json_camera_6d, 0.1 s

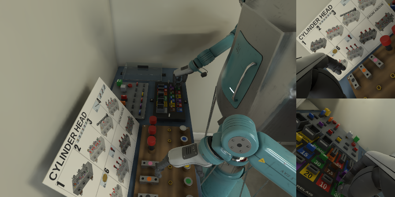R 166 -71 1041, -11 76 65, -98 -19 7, 0, tips 15 42 123, 17 54 126, 6 45 63. L 92 213 524, 3 77 64, 100 3 -8, 96, tips 15 12 123, 21 -106 124, 4 -106 125. Base. Camera 647, 0 -77 -64
{"right": {"position": [0.166, -0.071, 1.041], "rotation": [-0.174, 0.626, -0.760, -0.979, -0.193, 0.065], "gripper": 0.000, "thumb": [0.015, 0.042, 0.123], "index": [0.017, 0.054, 0.126], "middle": [0.006, 0.045, 0.063]}, "left": {"position": [0.092, 0.213, 0.524], "rotation": [0.079, -0.642, 0.763, 0.996, 0.027, -0.080], "gripper": 0.096, "thumb": [0.015, 0.012, 0.123], "index": [0.021, -0.106, 0.124], "middle": [0.004, -0.106, 0.125]}, "base": [0.000, 0.000, 0.000]}

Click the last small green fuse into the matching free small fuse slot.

{"right": {"position": [0.167, -0.069, 1.043], "rotation": [-0.178, 0.631, -0.755, -0.980, -0.185, 0.077], "gripper": 0.000, "thumb": [0.015, 0.041, 0.123], "index": [0.017, 0.055, 0.126], "middle": [0.007, 0.045, 0.063]}, "left": {"position": [0.091, 0.212, 0.525], "rotation": [0.079, -0.641, 0.764, 0.996, 0.027, -0.080], "gripper": 0.096, "thumb": [0.015, 0.012, 0.123], "index": [0.021, -0.106, 0.124], "middle": [0.004, -0.106, 0.125]}, "base": [0.000, 0.000, 0.000]}
